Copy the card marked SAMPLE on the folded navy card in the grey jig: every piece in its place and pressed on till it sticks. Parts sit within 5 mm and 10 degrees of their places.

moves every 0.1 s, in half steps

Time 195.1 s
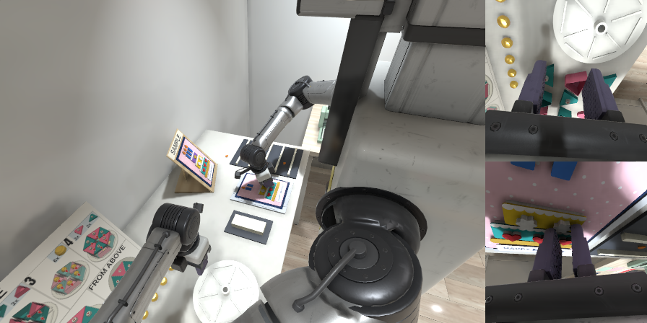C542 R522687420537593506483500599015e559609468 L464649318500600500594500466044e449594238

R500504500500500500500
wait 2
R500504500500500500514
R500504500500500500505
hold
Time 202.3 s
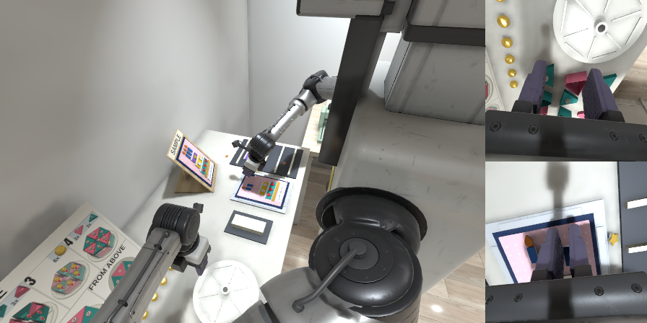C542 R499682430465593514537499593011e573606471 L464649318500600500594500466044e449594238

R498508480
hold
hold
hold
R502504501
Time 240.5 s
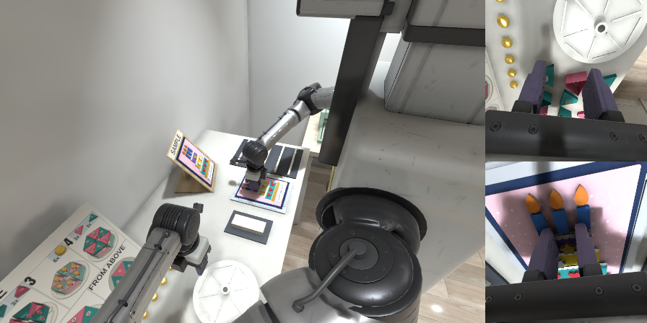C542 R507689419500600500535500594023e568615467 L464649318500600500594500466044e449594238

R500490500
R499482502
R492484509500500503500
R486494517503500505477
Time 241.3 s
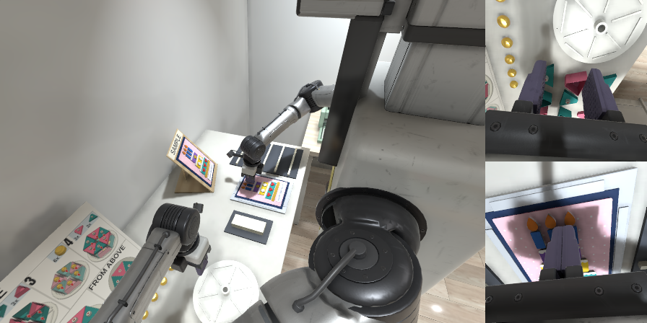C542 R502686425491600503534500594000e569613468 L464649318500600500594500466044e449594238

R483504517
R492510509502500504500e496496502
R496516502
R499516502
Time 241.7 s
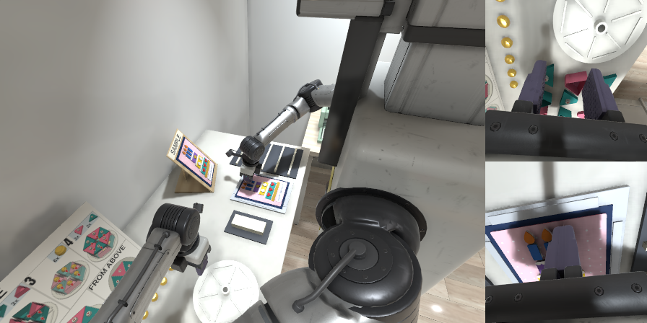C542 R500688427489599504534500594000e569613468 L464649318500600500594500466044e449594238

hold
R501504498
R501494498
R500482497
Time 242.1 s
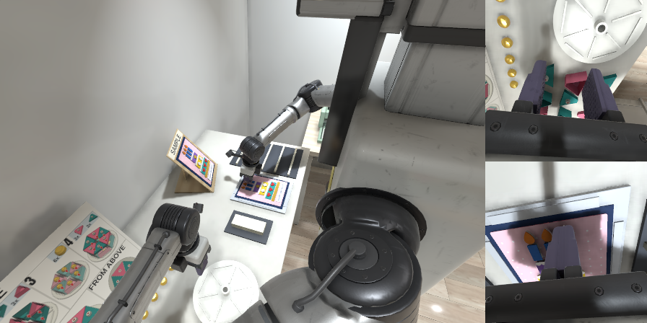C542 R500688427489599504534500594000e569613468 L464649318500600500594500466044e449594238

R494482485
R489492473
R490504471
R494510482
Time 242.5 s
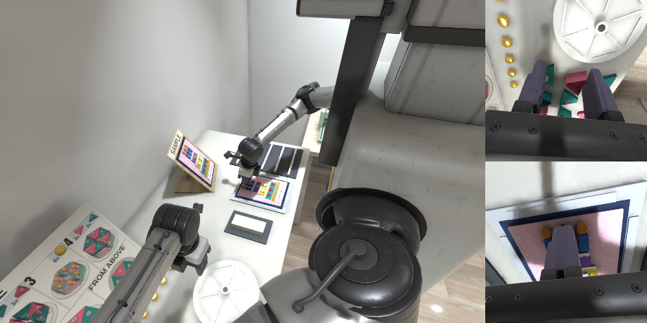C542 R498687423488599504534500594000e566614467 L464649317500600500594500466044e449594238

R498516493
R500518497
hold
R500504500
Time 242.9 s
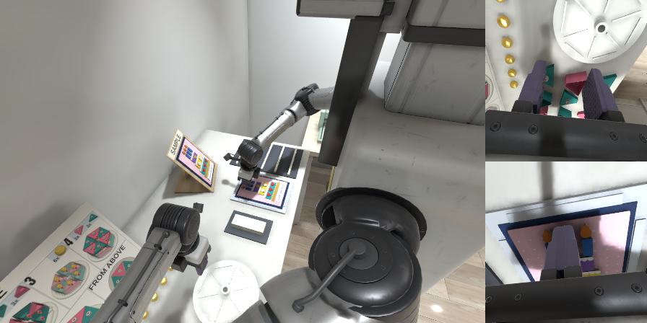C542 R498689422489599504534500594000e565616466 L464649318500600500594500466044e449594238

R500494500
R500482497
R494482485
R490492474
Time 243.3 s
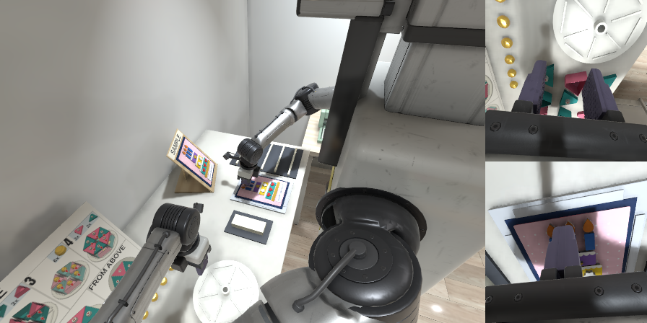C542 R497686420489599504534500594000e565615466 L464649318500600500594500466044e449594238

R489504473
R494510482
R497516495
R498516499
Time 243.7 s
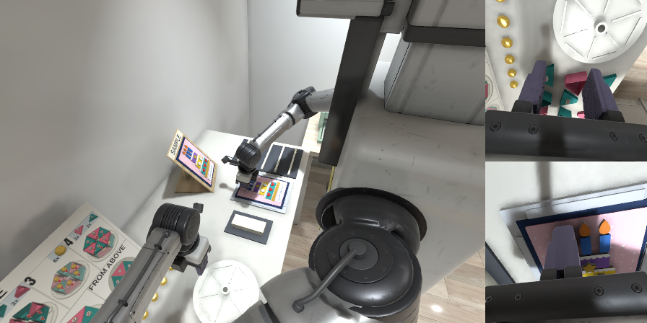C542 R496688417489599504535500594000e562618464 L464649318500600500594500466044e449594238

R501512498
R501504498
R501494498
R504482498
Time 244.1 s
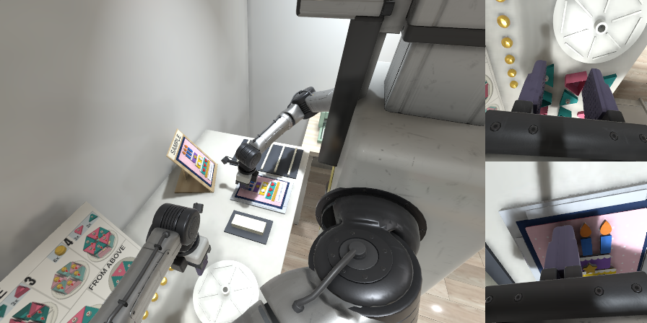C542 R496688417489599504534500594000e562618464 L464649318500600500594500466044e449594238

R520482491
R539492483
R560500474e528496507
R569500468
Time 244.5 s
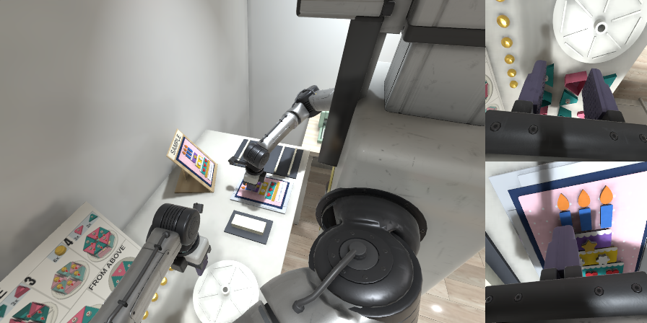C542 R505686413488599504534500594000e566617465 L464649318500600500594500466044e449594238

R572500468
R569502468
R547504476
R523506490
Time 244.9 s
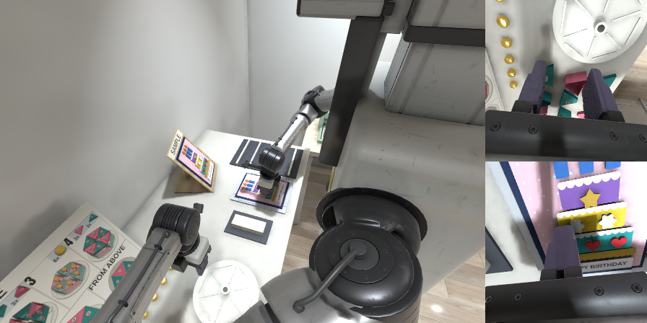C542 R517686408488599504534500594000e573618466 L464649318500600500594500466044e449594238

R506510499
R501510498
hold
hold
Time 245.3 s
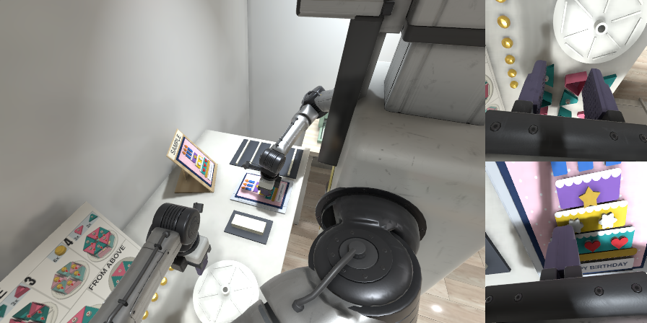C542 R517687408489599505534500594000e573619465 L464649318500600500594500466044e449594238

R500498497
R500492500
R504490511
R507494523
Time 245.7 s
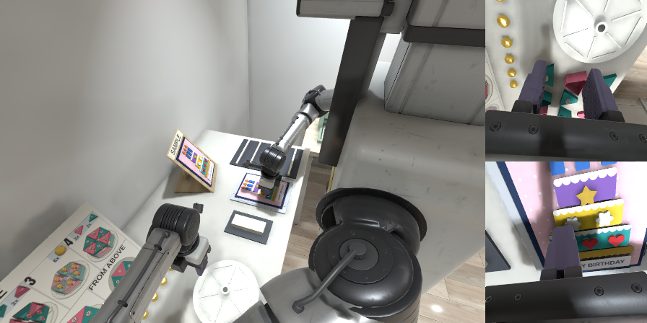C542 R518686409489599504534500594000e574618466 L464649318500600500594500466044e449594238

R512498533
R514502534
R510506523
R504510508
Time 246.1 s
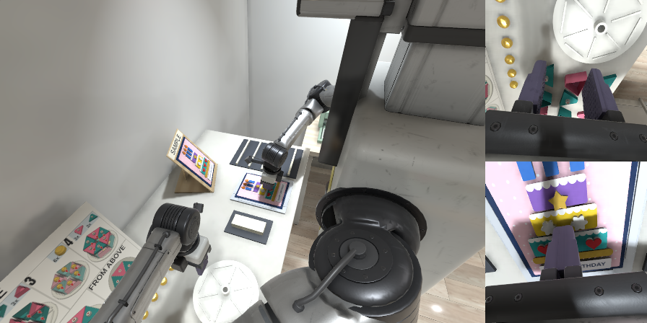C542 R520687414489599504535500594000e578614468 L464649318500600500594500466044e449594238

R500510500
R498508499
R500506500
hold
hold
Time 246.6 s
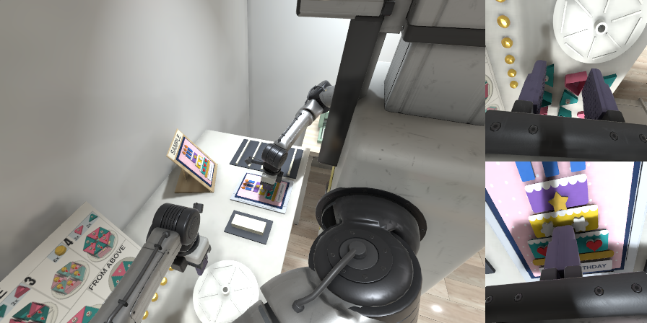C542 R520687414489599504534500594000e578614468 L464649318500600500594500466044e449594238

R500498500
R504492498498500499500
R519490492496500492500
R538494487492500481500
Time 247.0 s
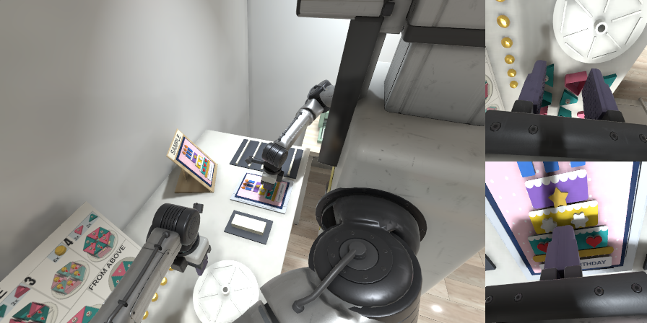C542 R521686414491600503534500594000e579614468 L464649318500600500594500466044e449594238

R556500481490500471500e499492504
R560502479489500468500
R544504484492500478500
R523510490494500488500
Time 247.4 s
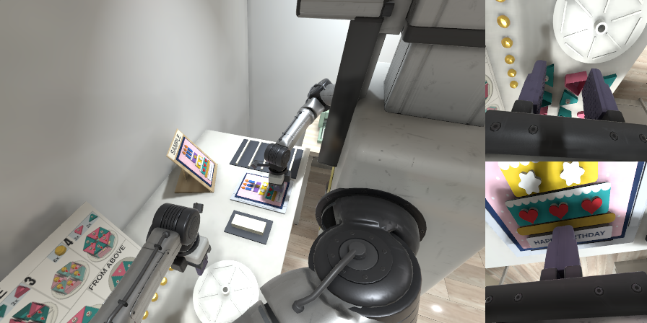C542 R532686410509599496534500594000e579613469 L464649318500600500594500466044e449594238

R507516498
R500516500
R500510500
R500506500
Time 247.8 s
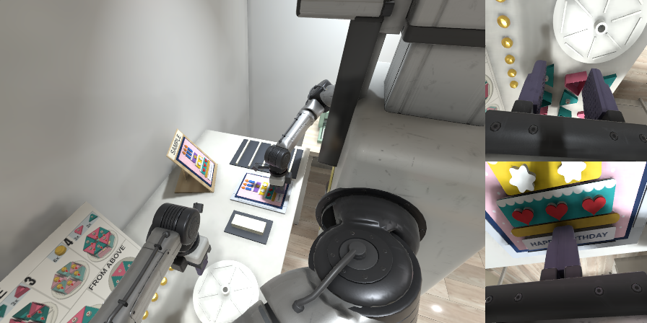C542 R533689410511599495534501594000e579614468 L464649318500600500594500466044e449594238

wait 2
R500496500
R500486500
R497468497501504498500
R494454495503512500540
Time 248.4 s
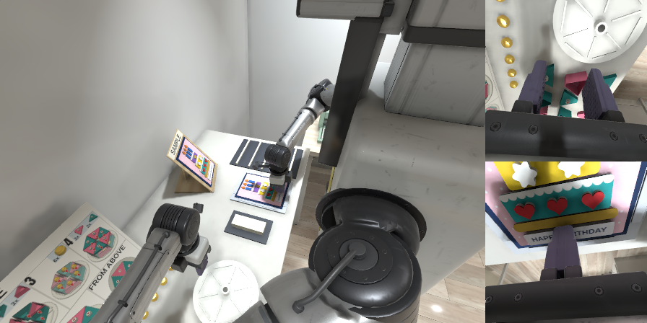C542 R533686409511599495535500594000e579613469 L464649318500600500594500466044e449594238

R484448485503532500540
R474448474504552501540
R462442464507572501540
R454434458509586502540e453522485
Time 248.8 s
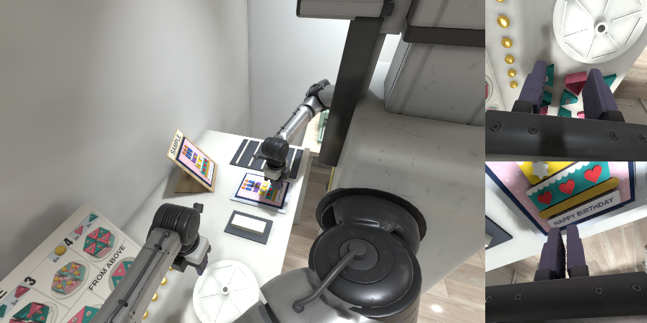C542 R528674405509599495564498576011e576614468 L464649318500600500594500466044e449594238

R450430454509596505540e444526481
R450430454511598506540e438530475
R454438458509590508540e437532473
R462446464508576506540
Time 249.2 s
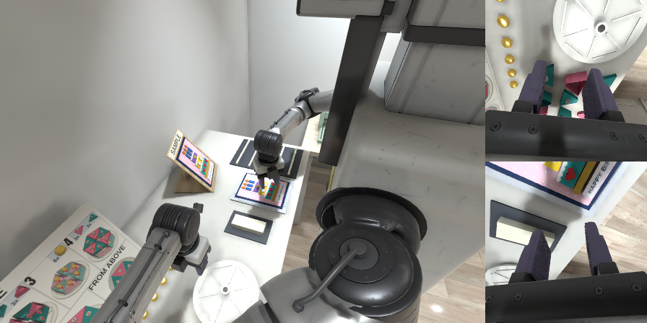C542 R518660396503600498598498520047e564619464 L464649318500600500594500466044e449594238

R473460476506556505540
R483474483503536503538
R491490492502516501500
hold
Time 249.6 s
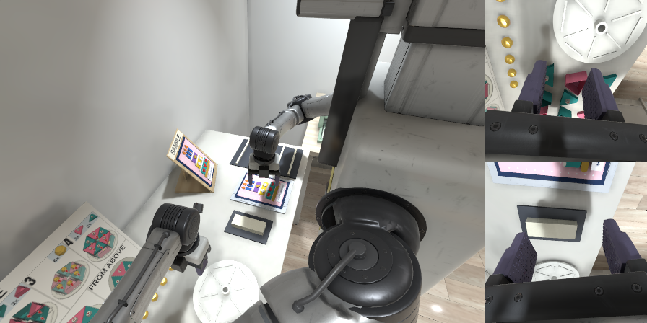C542 R514654392500600500600500491083e557623460 L464649318500600500594500466044e449594238

hold
hold
R500502510500490500460
R497506523500476500460
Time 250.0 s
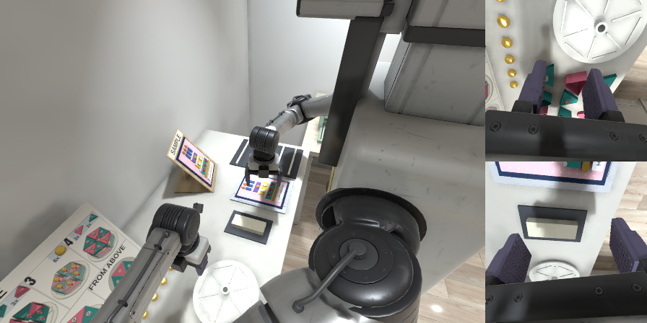C542 R514654393500600500600500494094e557622460 L464649318500600500594500466044e449594238

R489510545500452500460
R484514564500432500460
R480518582499414502460
R481522590499406502460
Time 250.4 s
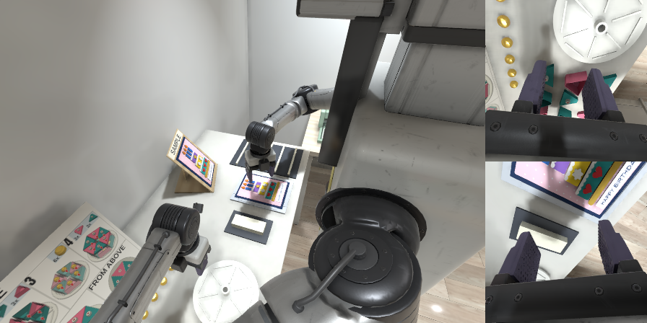C542 R511657405500600500593500537065e564614467 L464649318500600500594500466044e449594238

R483530581500414500468
R486540566500430500500
R490552541500454500500e513490506
R495558522500474500500
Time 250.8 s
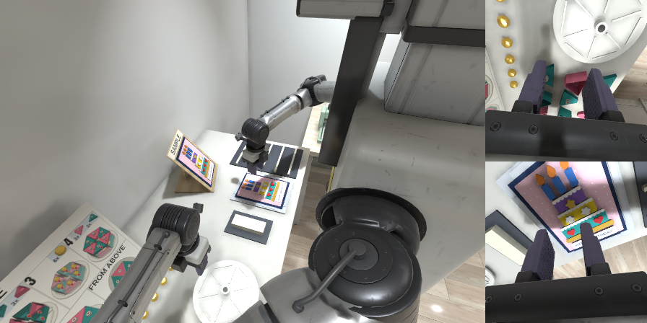C542 R508665418500600500563500577033e570608470 L464649318500600500594500466044e449594238

R498560509
R500556500
R501542498
R500528500
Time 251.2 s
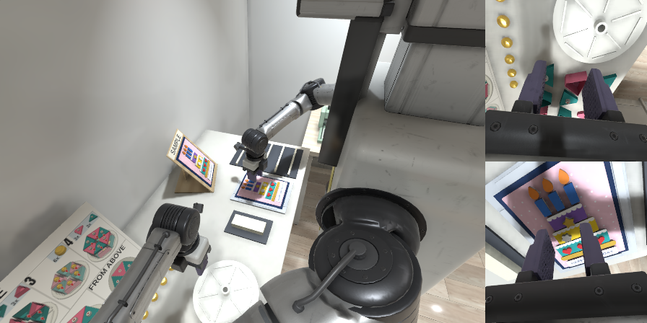C542 R508676419500600500560500580033e570612469 L464649318500600500594500466044e449594238

R500514500
hold
hold
hold
R502504501
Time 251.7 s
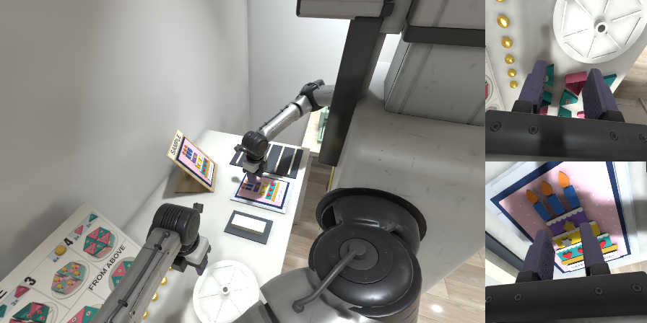C542 R508678419500600500560500580033e570613468 L464649318500600500594500466044e449594238

R502510501
R502522501
R500532500
R500538500
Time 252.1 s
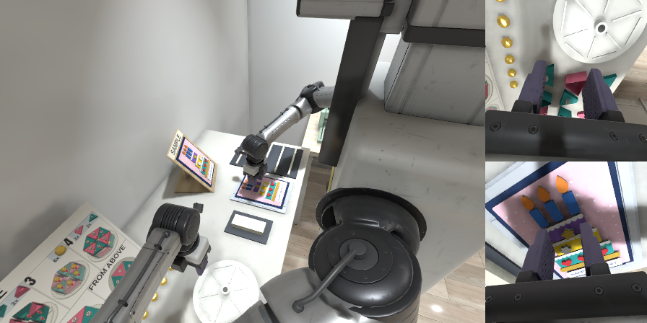C542 R508683420500600500560500580033e570614468 L464649318500600500594500466044e449594238

R500536500
R500528500
R500518500
R500508500
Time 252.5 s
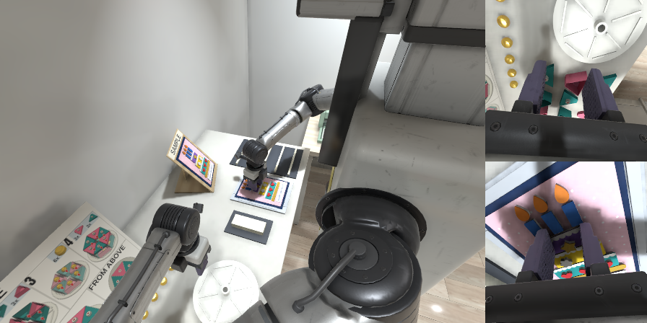C542 R508688420500600500560500580033e570617466 L464649318500600500594500466044e449594238

hold
hold
R500500500500500500467
hold
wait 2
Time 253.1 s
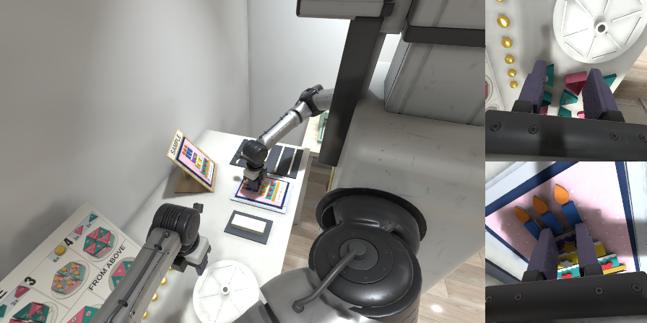C542 R508688420500600500560500580019e570617466 L464649318500600500594500466044e449594238

hold
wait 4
R499498502
hold
R496498502
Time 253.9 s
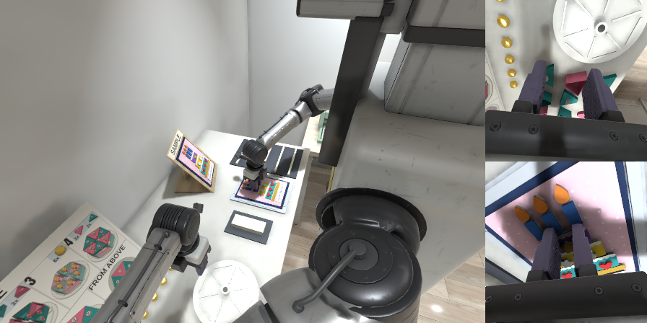C542 R508688420500600500560500580017e570617466 L464649318500600500594500466044e449594238

hold
R497498500
hold
hold
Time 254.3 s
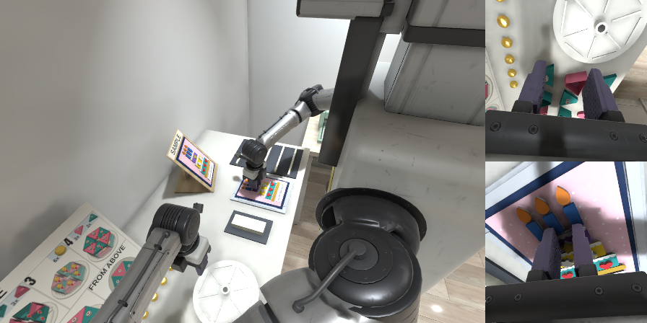C542 R507688420500600500560500580017e570617466 L464649318500600500594500466044e449594238

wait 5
R502502501
R502504501
R500504500
R500504500
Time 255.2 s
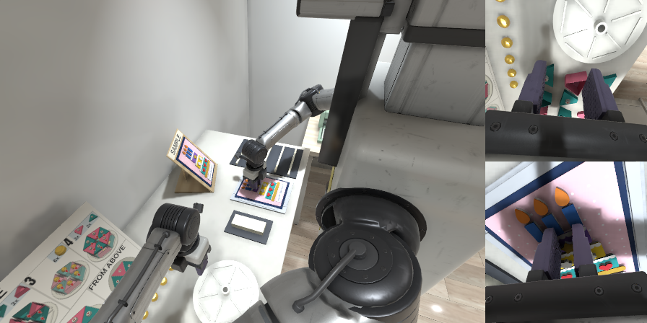C542 R507689420500600500560500580017e570617466 L464649318500600500594500466044e449594238

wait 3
R500504500502500501515
R500504500502500501505
hold
hold
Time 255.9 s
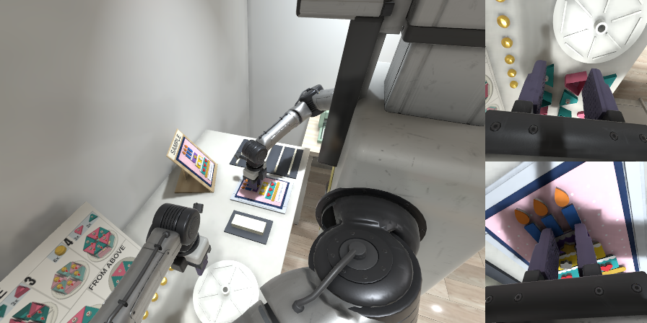C542 R507689420500600500560500580027e570617466 L464649318500600500594500466044e449594238

hold
hold
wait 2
R500490500
R500482500
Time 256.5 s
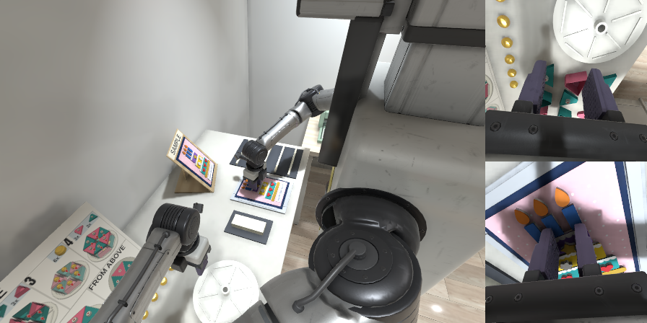C542 R507688420500600500560500580022e570617466 L464649318500600500594500466044e449594238

R494484508502500501500
R487494516503500505478
R481498523507500508500
R477498528507500511500
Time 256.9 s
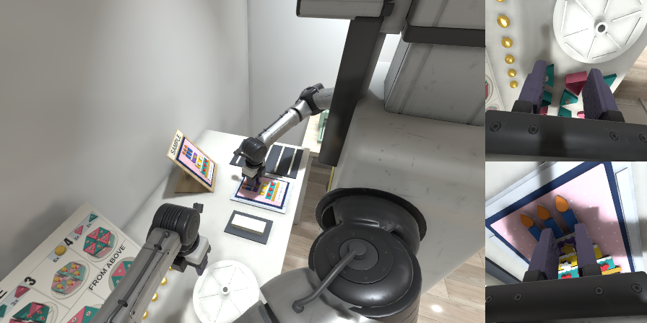C542 R505686423497600503560500580019e570616467 L464649318500600500594500466044e449594238

R476498530507500511500e498488506
R479500527507500508500
R485504519505500507500
R492510509
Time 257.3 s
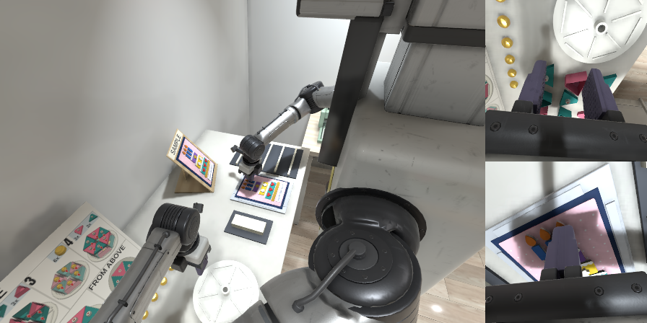C542 R501686428491599507560500580000e570614468 L464649318500600500594500466044e449594238

R497516503
R500516500
R501510498
R501504498
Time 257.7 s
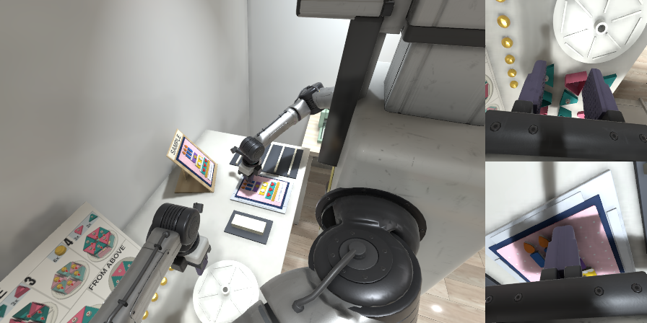C542 R500689428490599507560500580000e570615467 L464649318500600500594500466044e449594238

R501494498
R501482496
R494482485
R489492473
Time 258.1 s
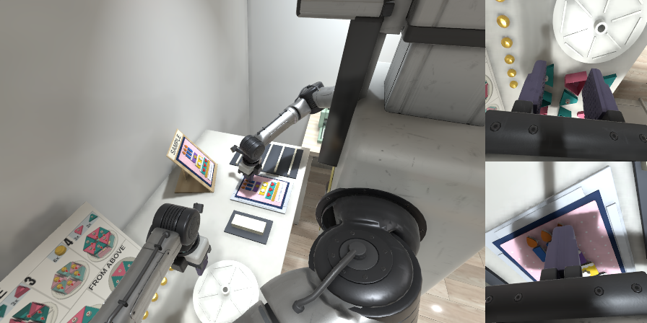C542 R500686427490599507560500580000e569615467 L464649318500600500594500466044e449594238

R489504473
R494510482
R498516493
R500518497
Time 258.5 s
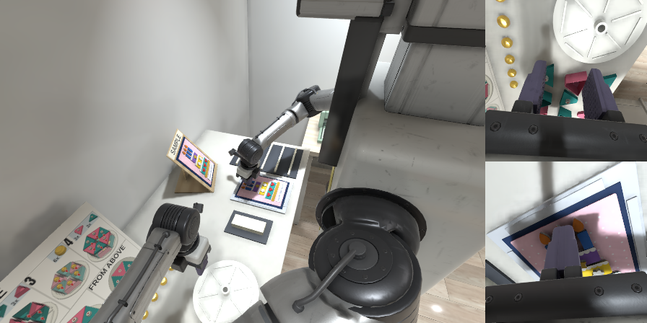C542 R499688423490599507560500580000e567618465 L464649318500600500594500466044e449594238

hold
hold
R500494500
R500482497
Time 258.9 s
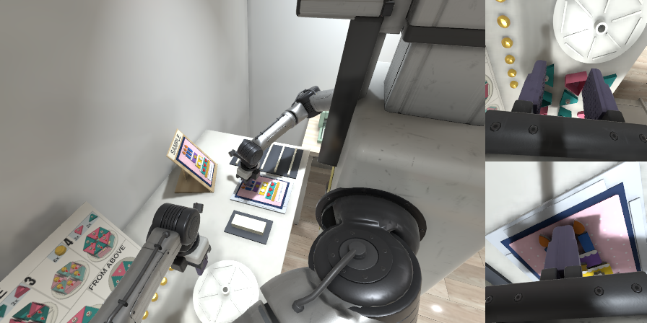C542 R499688423490599507560500580000e567618465 L464649318500600500594500466044e449594238

R494482485
R490492474
R489504473
R494510482
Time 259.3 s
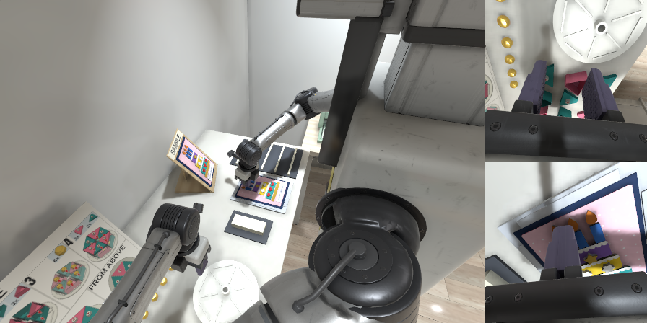C542 R497686419490599507560500580000e564619464 L464649317500600500594500466044e449594238

R499516494
R500516497
R498512499
hold
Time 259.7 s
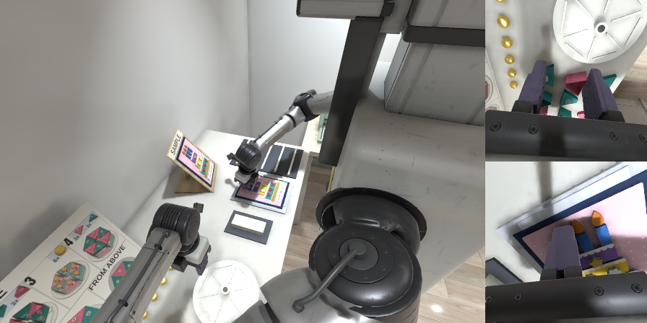C542 R497689418490599507560500580000e564621463 L464649318500600500594500466044e449594238

hold
R500496500
R498484499
R502464494500506500500
